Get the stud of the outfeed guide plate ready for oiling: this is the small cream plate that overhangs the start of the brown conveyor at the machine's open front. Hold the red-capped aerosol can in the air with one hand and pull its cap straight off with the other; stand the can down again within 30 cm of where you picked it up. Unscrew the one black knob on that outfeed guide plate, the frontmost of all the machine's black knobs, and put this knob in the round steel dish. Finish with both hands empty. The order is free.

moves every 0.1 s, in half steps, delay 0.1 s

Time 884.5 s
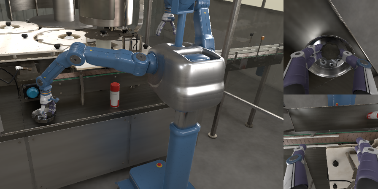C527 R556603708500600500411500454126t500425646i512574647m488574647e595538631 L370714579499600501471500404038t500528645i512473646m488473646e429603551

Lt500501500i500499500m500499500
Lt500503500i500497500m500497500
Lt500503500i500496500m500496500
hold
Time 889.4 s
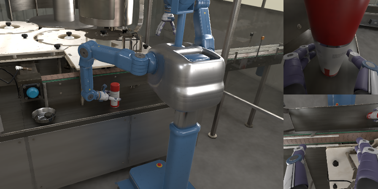C527 R556603709500600500411500454126t500425646i512574647m488574647e595538631 L469708640570534563567500426078t500548645i512453646m488453647e437608586

hold
hold
L499498496
L496498495
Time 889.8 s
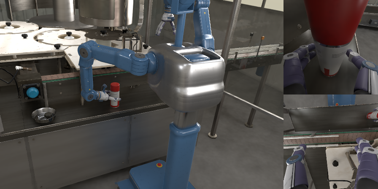C527 R556603708500600500411500454126t500425646i512574647m488574647e595538631 L469708640570534563567500426078t500548645i512453646m488453647e437607586

hold
hold
hold
hold
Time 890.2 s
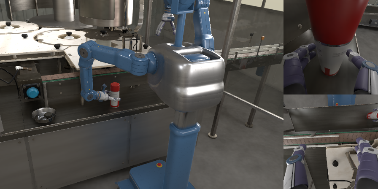C527 R556603708500600500411500454126t500425646i512574647m488574647e595538631 L469708640570534563567500426078t500548645i512453646m488453647e437607586

Rt500511500i500488500m500488500 Lt500494500i500505500m500505500
Rt500512500
Rt500511500i500489500m500489500 Lt500495500i500505500m500505500
Rt500508499i500490499m500490499 Lt500495500i500505500m500505500
Rt500507500i500489500m500489500 Lt500495500i500505500m500505500
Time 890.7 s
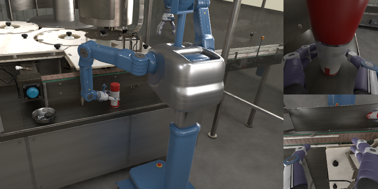C527 R556603708500600500411500454105t500438646i512560647m488560647e595538631 L469708640570534563567500426067t500542645i512458646m488458647e437607586

Rt500506500 Li500505500m500505500
Rt500506500 Lt500501500i500505500m500505500
Rt500501501i500497500m500497500 Li500505500m500501500
Rt500516501i500485500m500485500 Lt500499500i500500501
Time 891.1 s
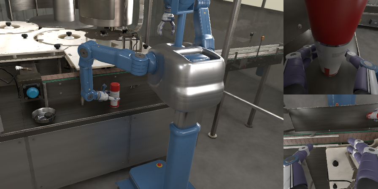C527 R556603708500600500411500454090t500445646i512552647m488552647e595538631 L469708640570534563567500426062t500541645i512462646m488461647e437607586

Rt500502500i500500499m500500499 Lt500480496i500512498m500512498
Rt500504499i500498500m500498500 Lt500462489i500525494m500527494
Rt500496499i500507500m500507500 Lt500453480i500537488m500537489
Rt500498499 Lm500537488
